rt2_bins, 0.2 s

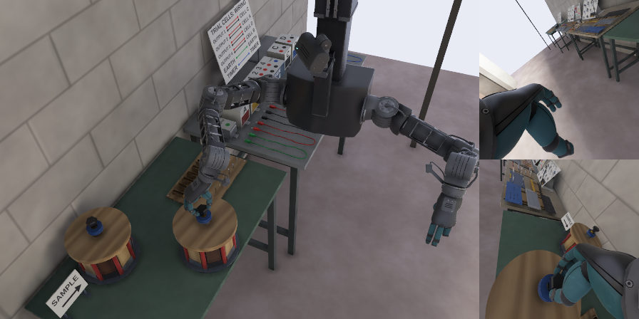R 697 -254 241, -9 9 -99, 69 -71 -13, 29, tips 15 25 124, 24 69 125, 6 69 125, -10 40 60. L 547 488 283, -3 2 -100, -100 4 3, 71, tips 15 -4 124, 24 -90 125, 6 -89 125, -10 -41 66. Base. Camera 1488 306 1434, -63 -32 -71, -39 92 -6

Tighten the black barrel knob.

0 128 127 128 127 128 51 217 128 128 128 128 128 128 128 128 128 128 128 127 128 128 128 128 128 128 68 128 128 128 128 128 128 128 128 128 128 128 128 128 128 128
